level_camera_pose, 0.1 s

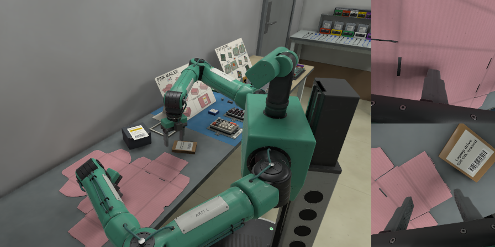R -56 700 1006, -3 100 1, 83 2 56, 70. L -265 785 759, 26 89 37, 49 -45 75, 0. Base. Camera 812, 0 52 86, 100 0 0
R486675502497600501583502556070 L434696440526589537549455575000 B500500500

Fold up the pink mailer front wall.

R486677489497600501592503539070 L434699440527588539550453573000
